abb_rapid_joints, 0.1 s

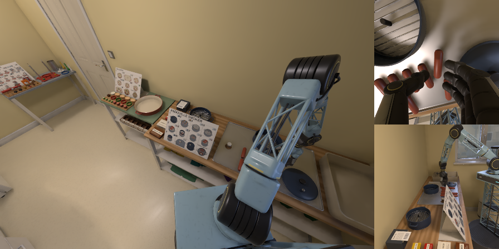R joints 38 47 -31 111 41 35 53, 352 -539 93, -1 1 -100, -85 -52 0, 33, tips 0 -29 176, 30 27 178, 0 27 178, -30 27 178. Torso joints 602. Base. Camera 18 192 932, 66 -9 -74, -13 -99 0
MoveAbsJ [37.7,47.1,-30.6,110.5,41.0,34.7,53.0], vmax, fine, tool0;
g_MoveTo 33.1;
Set_thumb [0.0,-29.0,175.6];
Set_index [30.3,26.7,178.3];
Set_middle [0.0,27.4,178.3];
Set_ring [-30.3,26.5,177.7];
Set_torso [602.1];
Set_base [0.0,0.0,0.0];

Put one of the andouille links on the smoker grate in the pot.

MoveAbsJ [39.4,47.7,-29.6,110.4,41.9,33.4,51.5], vmax, fine, tool0;
g_MoveTo 33.2;
Set_thumb [0.0,-29.2,175.5];
Set_index [30.3,26.1,178.2];
Set_middle [0.0,27.2,178.3];
Set_ring [-30.3,26.2,177.3];
Set_base [0.2,0.0,0.0];
